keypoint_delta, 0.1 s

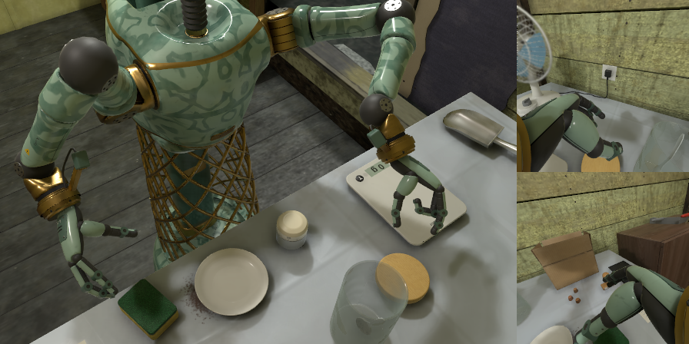R -208 646 359, 81 58 -9, -17 9 -98, 81, tips 13 -10 103, 18 89 104, 3 90 105. L 265 642 427, -18 66 -73, -98 -2 22, 31, tips 13 -10 105, 13 -70 105, 5 -37 63. Camera 1505, 1 77 64, 100 -1 0

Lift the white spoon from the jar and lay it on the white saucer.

R500500500500500500500500500 L479499483521503497494503506t500490500i500512500m500500500
